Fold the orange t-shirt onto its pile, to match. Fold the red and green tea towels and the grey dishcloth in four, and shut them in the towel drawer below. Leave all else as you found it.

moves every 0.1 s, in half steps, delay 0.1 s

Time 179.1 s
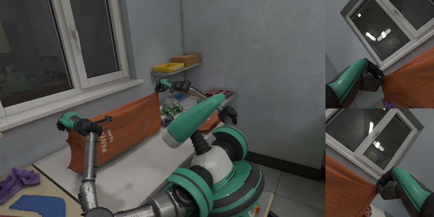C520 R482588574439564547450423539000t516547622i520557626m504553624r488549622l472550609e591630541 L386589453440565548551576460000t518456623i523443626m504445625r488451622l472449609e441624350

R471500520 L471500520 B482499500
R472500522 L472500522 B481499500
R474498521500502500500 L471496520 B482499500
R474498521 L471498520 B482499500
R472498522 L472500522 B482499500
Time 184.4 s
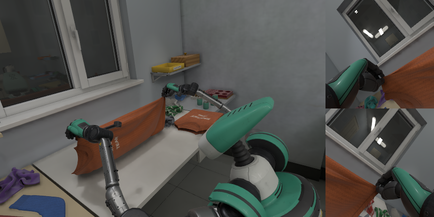C520 R495598564445571544445429544000t516547622i520557626m504553624r488549622l472550609e606630520 L399598443445571544556570456000t518456623i523443626m504445625r488451622l472449609e467624341

R545540466492500490500 L545540466493500492500
R545542466492500490500 L545542466492500490500
R542544465492500490500 L543544466491500488500
R541546467492500490500 L540544465492500490500
R540546465492498490500e548502490 L541544467494502490500
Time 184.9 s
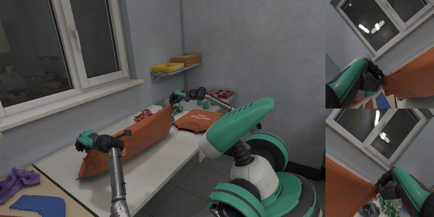C520 R507609556451577540440437548000t516547622i520557626m504553624r488549622l472550609e619634519 L410609434450578539561563452000t518456623i523443626m504445625r488451622l472449609e471628330

R541544467492498490500 L541546467494502490500
R541544467492500490500 L539546468492500490500
R539548468491500488500 L539546468492500490500
R539548468491500488500 L540546470491500488500
R540546470492500490500 L539548468491500488500
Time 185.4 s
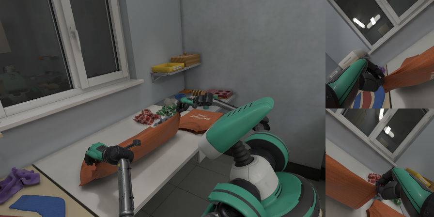C520 R517621547457584534435445552000t516547622i520557626m504553624r488549622l472550609e631635516 L421621426457583534565555448000t518456623i523443626m504445625r488451622l472449609e476632320

R540548470492500490500 L537548469491500488500
R538548470491500488500 L538548470491500488500
R537548469489500489500 L538548470491500488500
R536548471489500489500 L536550471491500488500
R536550471491498487500 L536550471489500487500
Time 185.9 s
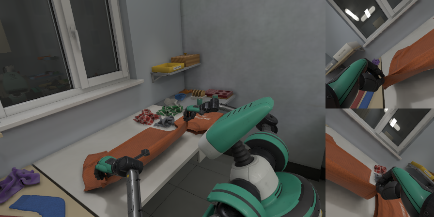C520 R527634539465589528430455556000t516547622i520557626m504553624r488549622l472550609e641636511 L431635418465589528570545445000t518456623i523443626m504445625r488451622l472449609e481635312

R534552472490498485500 L536550471489500487500
R534552472489500487500 L534552472489502487500
R534552472489500487500 L533552474490500485500
R533552474488500485500 L531552475490500485500
R526548479491500487500 L526550479489500487500
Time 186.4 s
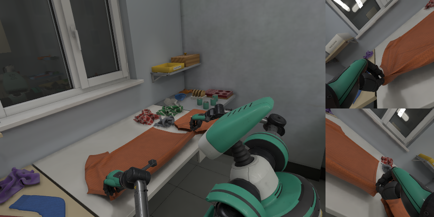C520 R536648532475595520426468559000t516547622i520558626m504553624r488549622l472550609e649636506 L440648411476595520575531441000t518456623i523443626m504445625r488451622l472449609e487637306

R521544483491500488500 L521544481489500489500
R517534487492500490500 L517534487492500490500
R512524491493500494500 L512524491495500493500
R507512495497500497500 L507512495
R501504497499500498500
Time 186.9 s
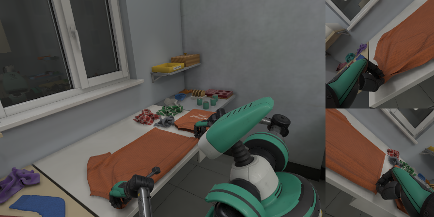C520 R541658528483598513424479561000t516547622i520558626m504553624r488549622l472550609e652636504 L445658407483598513577521440000t518456623i523443626m504445625r488451622l472449609e489637304

hold
R500498500
hold
hold
hold
Rt502520490 Lt501476488
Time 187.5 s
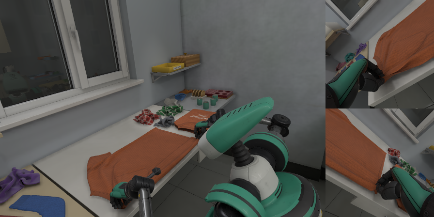C520 R541658528484598513423479561000t516547622i520558627m504553624r488549622l472550609e652636504 L445658407483598513577521440000t518456623i523443626m504445625r488451622l472449609e489637304

Rt501509495i500489495m500501499r499506501l499506501 Lt500487493i497510495m501501498r499494501l499494501
Rt500489501i501504499m500512501r499516501l498516501 Lt498508500i498494499m500490500r499483501l498486501
Rt499473503i500511499m500520501r500520500l500524500 Lt497523502i499484500m500483500r500479501l500478500
Rt499471503i500514499m501519501r501520500 Lt498526502i500484499m500484500r501480500
Ri500514500r501511499 Li500487500m500489500r501490499
Rt500492500m500504500r500506499l501504499 Lt500507500i500496500r500495499l501494499
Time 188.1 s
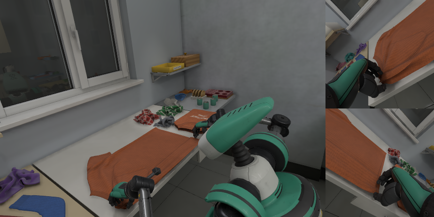C520 R541658528484598513423479561037t515520624i521572625m504574625r488573622l472575610e652636504 L445658407483598513577521439038t515480624i521426625m504427625r488427623l472426610e489637304

Rt500499500i500503500 Li500499500
hold
hold
Rt500499500i500501500m500501500r500501500l500502500 L500498500t500501500i500499500m500499500r500499500l500499500
R500490500 L500490500
R500480500t500497500i500502500m500503500r500503500l500503500 L500480500t500503500i500497500m500498500r500497500l500497500
